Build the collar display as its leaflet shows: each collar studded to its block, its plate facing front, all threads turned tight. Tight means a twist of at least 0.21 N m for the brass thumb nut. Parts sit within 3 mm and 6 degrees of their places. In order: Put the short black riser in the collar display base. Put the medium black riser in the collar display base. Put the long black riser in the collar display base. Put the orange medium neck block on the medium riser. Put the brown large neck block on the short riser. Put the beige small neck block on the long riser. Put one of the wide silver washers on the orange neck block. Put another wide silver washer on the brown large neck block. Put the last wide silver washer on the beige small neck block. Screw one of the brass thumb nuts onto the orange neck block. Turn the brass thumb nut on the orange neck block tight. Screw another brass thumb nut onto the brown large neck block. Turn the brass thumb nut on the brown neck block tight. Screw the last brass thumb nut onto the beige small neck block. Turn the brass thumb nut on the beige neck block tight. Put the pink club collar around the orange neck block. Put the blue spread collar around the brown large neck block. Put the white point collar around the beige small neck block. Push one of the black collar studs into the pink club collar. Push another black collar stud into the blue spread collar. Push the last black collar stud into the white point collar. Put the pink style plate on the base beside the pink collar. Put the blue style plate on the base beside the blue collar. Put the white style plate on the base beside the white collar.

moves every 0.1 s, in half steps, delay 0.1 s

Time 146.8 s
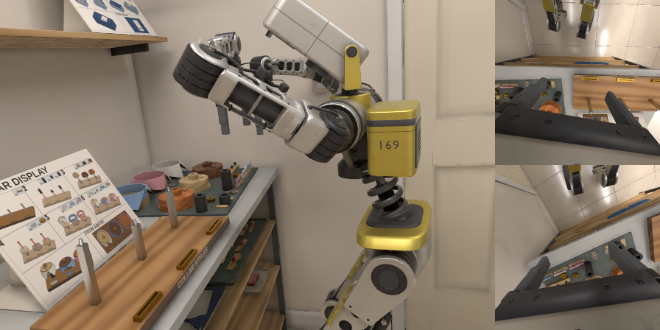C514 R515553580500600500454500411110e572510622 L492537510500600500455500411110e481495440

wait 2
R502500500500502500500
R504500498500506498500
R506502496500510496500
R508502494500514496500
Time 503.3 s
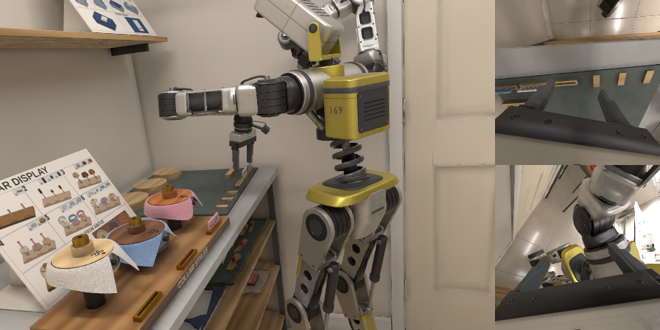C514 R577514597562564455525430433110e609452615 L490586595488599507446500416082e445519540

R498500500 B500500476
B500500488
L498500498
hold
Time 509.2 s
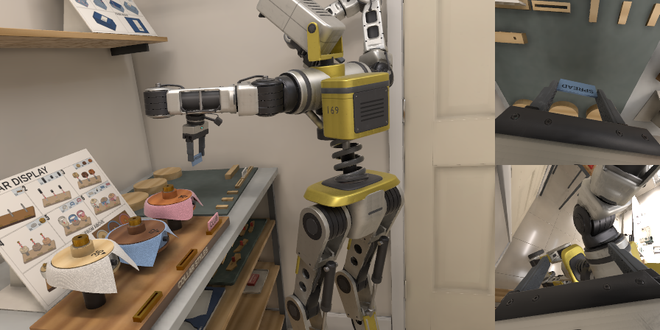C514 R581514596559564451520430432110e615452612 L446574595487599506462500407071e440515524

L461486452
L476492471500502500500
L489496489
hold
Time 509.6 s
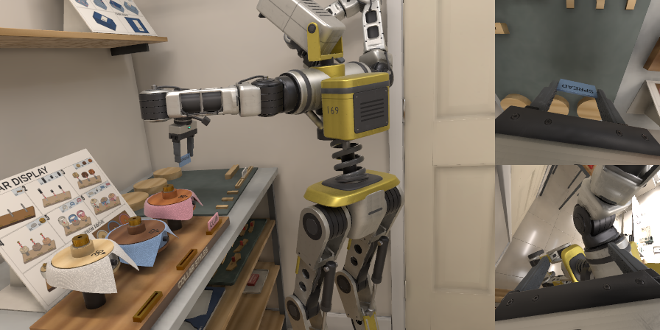C514 R581514596559564451520430432110e615452612 L438572586487599506460500408071e440515511

hold
hold
hold
B500500504
B500500515
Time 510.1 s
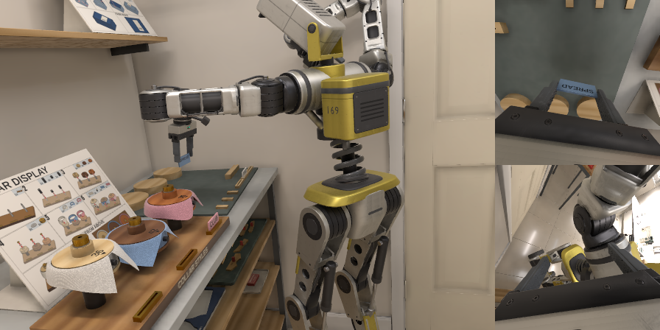C514 R581514596559564452520430432110e615452612 L438571586487599506460500408071e440515511

B500500531
L500500496 B500500547
B500500559
B500500564
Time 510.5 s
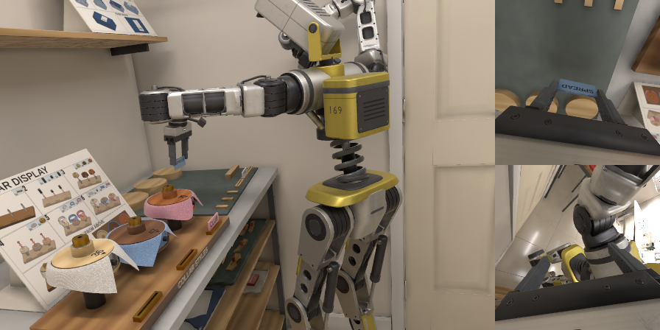C514 R576514597563564457526430434110e608452616 L434571575487599505468500405071e443515500

R498500500 B500500564
L500500500 B500500559
R500500500 B500500548
B500500534
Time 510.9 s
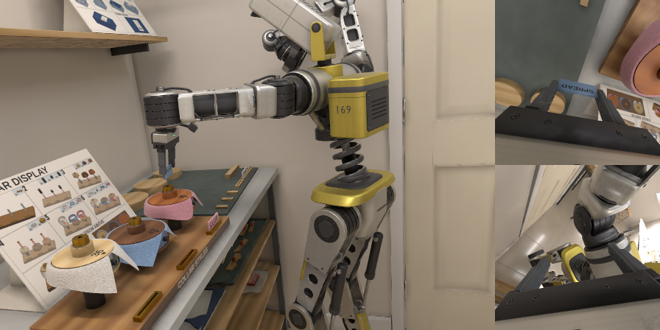C514 R564514597570564470539430440110e592452622 L430571548486599502487500401071e453515476

L500500502 B500500517
R502500502 L500500504
hold
hold
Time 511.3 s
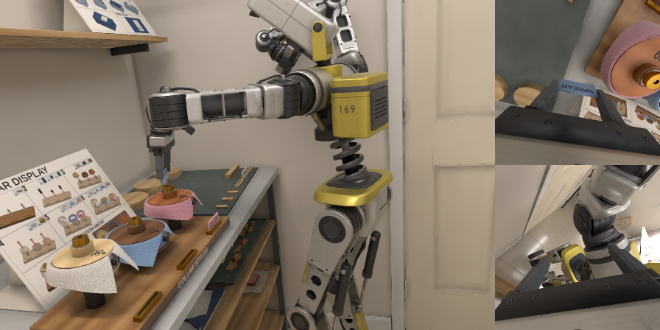C514 R560514597572564475542430443110e587452624 L429572539486599501493500400071e457515469

hold
L505490482500502500500
L512476459
L518462433500504500500
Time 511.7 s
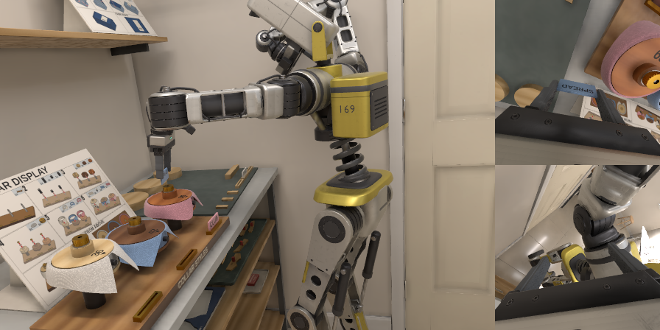C514 R560514597572564474542430443110e587452624 L430571538486599501492500400071e458515468

L521456415500506500500
L524462404500506500500
L526470400498506498500
L528482398498508498500
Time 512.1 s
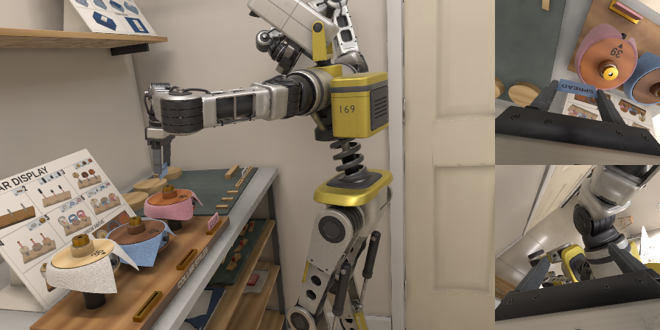C514 R561514597572564474542430443110e587452624 L434562521485599502489501401071e469517453

L528492396500508500500
L528498394500506500500
L528502396498506498500e593532450
L526518400498506498500e590532463
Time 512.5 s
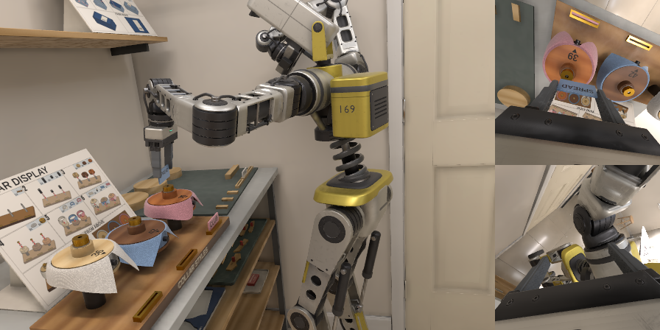C514 R561514597572564474542430443110e587452624 L440560498486599503483501401071e487521438

L527536406500506500500e594530470
L531550410498506500500e601526474
L533560418498506500500e599520482
L536568424500506500500e590514493
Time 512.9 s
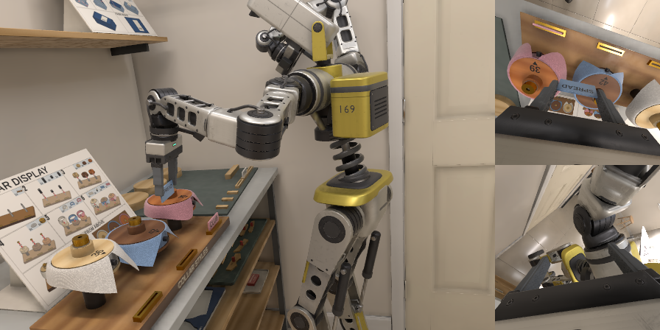C514 R560514597572564474542430443110e587452624 L446567477486599504478500402071e509528431

L536570430500506500500e588514497
L534570434500504500500e572516504
L531568440500504500500e560512506
L518560463e536508504
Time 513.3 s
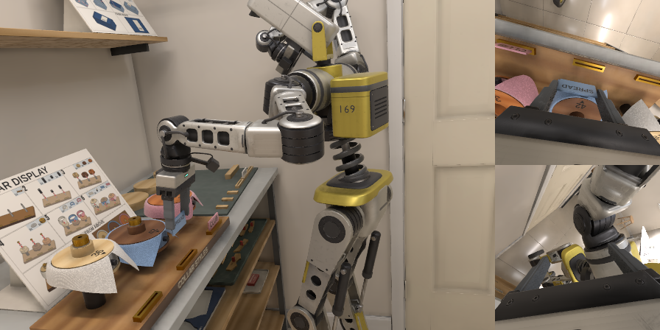C514 R561514597572564474542430443110e587452624 L454582461486599504474501403071e527532430

L507548486e512510503
L502526498e502506502
hold
hold
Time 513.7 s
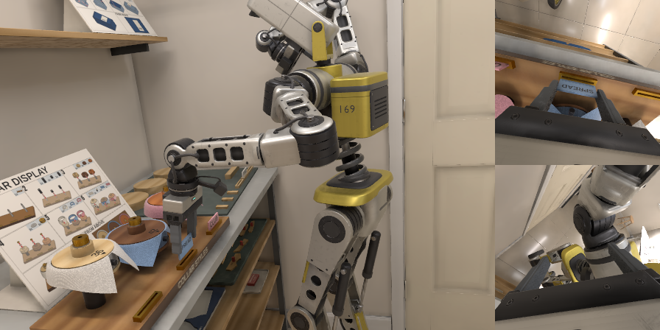C514 R560514597572564474542430443110e587452624 L456592456487599504473500404071e532533430

hold
L498508500500502500500
L498516502e496488496
L498518502e496480494
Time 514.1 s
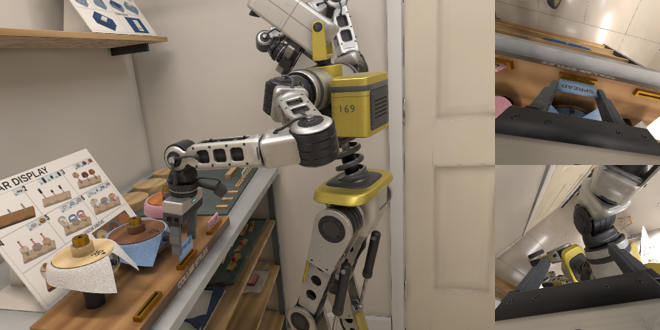C514 R561514597572564474542430443110e587452624 L456594456486599504472500404071e532533430

L498514500498500502500e496484496
L498508500e500492498
hold
hold
